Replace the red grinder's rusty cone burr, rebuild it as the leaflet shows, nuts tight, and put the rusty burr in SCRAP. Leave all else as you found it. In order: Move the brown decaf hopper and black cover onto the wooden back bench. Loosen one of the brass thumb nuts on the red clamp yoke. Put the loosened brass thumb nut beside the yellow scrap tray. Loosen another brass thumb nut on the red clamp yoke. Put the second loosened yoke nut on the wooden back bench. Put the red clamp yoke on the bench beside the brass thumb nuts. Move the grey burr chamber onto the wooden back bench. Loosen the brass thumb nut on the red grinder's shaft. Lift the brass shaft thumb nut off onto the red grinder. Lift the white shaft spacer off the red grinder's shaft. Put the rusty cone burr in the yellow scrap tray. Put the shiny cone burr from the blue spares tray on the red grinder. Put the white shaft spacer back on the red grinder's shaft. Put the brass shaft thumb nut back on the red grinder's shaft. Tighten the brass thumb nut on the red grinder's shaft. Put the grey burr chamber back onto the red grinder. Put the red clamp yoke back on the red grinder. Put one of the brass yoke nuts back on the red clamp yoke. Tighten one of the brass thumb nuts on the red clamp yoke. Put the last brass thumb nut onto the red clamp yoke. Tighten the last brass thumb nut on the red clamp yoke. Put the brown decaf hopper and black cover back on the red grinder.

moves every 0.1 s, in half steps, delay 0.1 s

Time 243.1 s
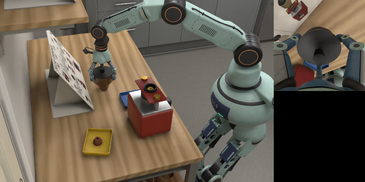C538 R461724574500600500579500561101t500440647i549527647m449529647e540629561

Rt500512500
Ri479490498
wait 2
R500480498500498500500
R504462496500496500500
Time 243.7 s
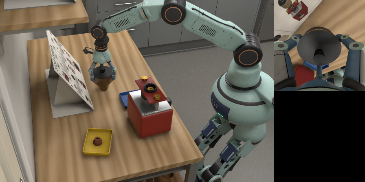C538 R461724574500600500579500561099t500441647i549527647m450528647e540629561

R512446486500488500500
R524436472500480500500
R540424452500470500500
R554418436500462498500
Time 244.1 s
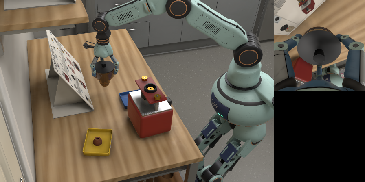C538 R464712570499600500571500570099t500441647i549527647m450528647e544621559

R561414424500458498500
R563412420500456498500
R563412418500456498500
R561412418500458498500
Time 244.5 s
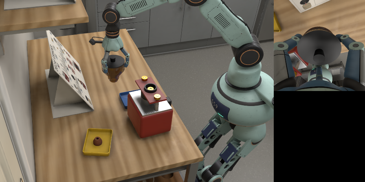C538 R477693554499600500546500589099t500441647i548527647m450528647e558604551

R563414418500458498500
R565416417500456498500
R571424415498456498500
R579432415498456498500
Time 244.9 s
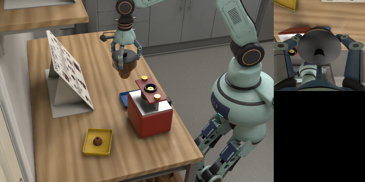C538 R491676536499600501515499599099t500441647i548527647m450528647e573592544

R585448415500458498500
R589460413500458498500
R583478425498464498500
R572494439498470498500i479491498
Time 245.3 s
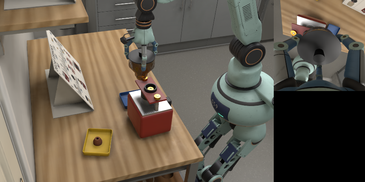C538 R510665518499600501484499599099t500441647i548527647m450528647e590584541

R546514462500480498500
R518526482500490498500
R504520494
R500508500498500498500
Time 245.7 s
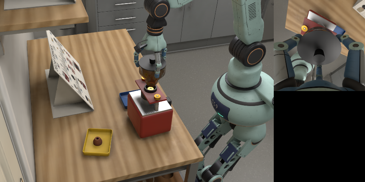C538 R518669511499600501472499596099t500441647i548527647m449528647e596582541

hold
R500498500
hold
R498502498
R494506498
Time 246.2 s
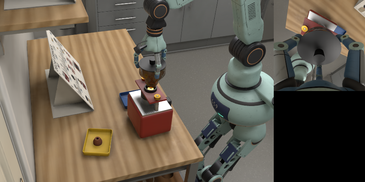C538 R518669511500600500472500596099t500441647i548527647m449528647e596582541

R496510500i479492498m522490499
R498510500
R500508500
R500506500
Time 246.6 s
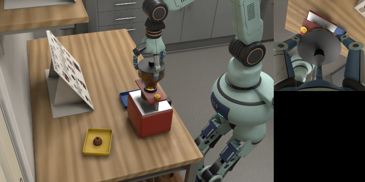C538 R517671511500600500472500596099t500441647i548527647m449528647e595582541

R500504500
hold
hold
hold
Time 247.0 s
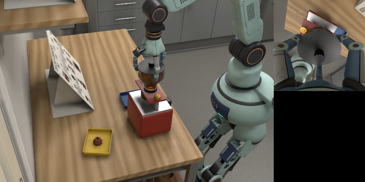C538 R517673511500600500472500596099t500441647i548527647m449528647e594582540

R500504500i479491498m523490498
R500508500
R500512500
R500512500t500509500i484493499m518493499
R500508500t500503500i495498500m506497500
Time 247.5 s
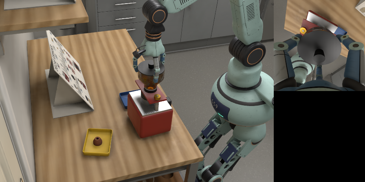C538 R517674511500600500472500596099t500441647i548527647m449529647e594583540

Rt500499500i501501500m499500500
Rt500497500i503502500m497501500
Rt500495500i504502500m496502500
Rt500493500i509505500m494504500
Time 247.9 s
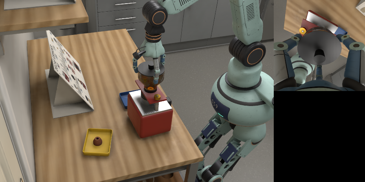C538 R517675511500600500472500596103t500439647i550529647m447530647e593583540

Rt500495500i507504500m494504500
Ri504503500m498502500
hold
Rt500501500
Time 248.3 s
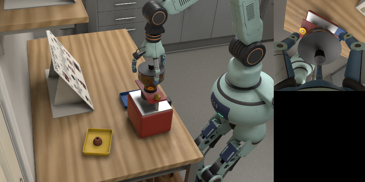C538 R517675511500600500472500596117t500433647i557533647m442533647e593583540

hold
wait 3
R500482500
R500462500
R502450502
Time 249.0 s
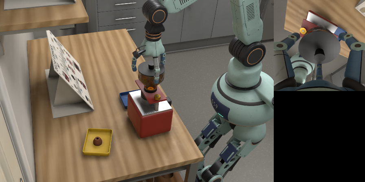C538 R517673511500600500472500596116t500434647i557533647m443533647e594583540

R506448502
R526462510
R548476518
R576482529
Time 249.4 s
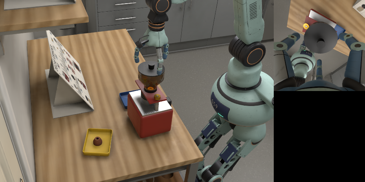C538 R521663512500600500472500596116t500434647i557533647m443533647e599581542

R594484537
R600484539
R594486535
R576490529
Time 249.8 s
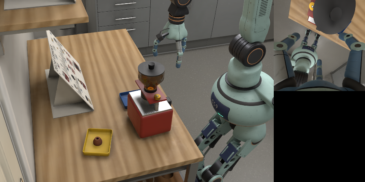C538 R541660520499600500472500596116t500434647i557533647m443533647e617577549

R552492520
R524496510
hold
hold
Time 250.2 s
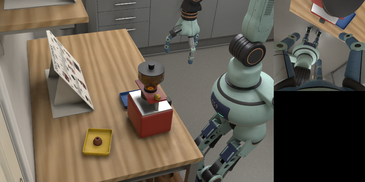C538 R550659524500600500472500596116t500434647i557533647m443533647e630577554

R500500500
hold
hold
hold
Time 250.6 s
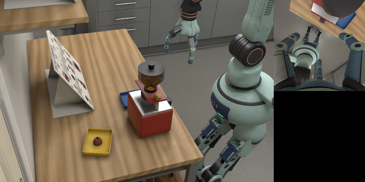C538 R550659524500600500472500596116t500434647i557533647m443533647e629577554

hold
hold
hold
hold
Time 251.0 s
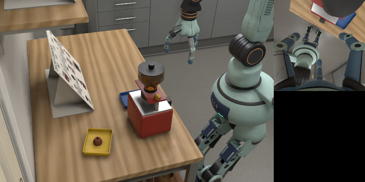C538 R550659524500600500472500596116t500434647i557533647m443533647e629577554

hold
hold
hold
hold
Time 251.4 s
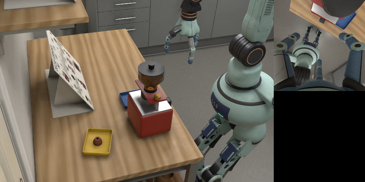C538 R550659524500600500472500596116t500434647i557533647m443533647e629577554

done
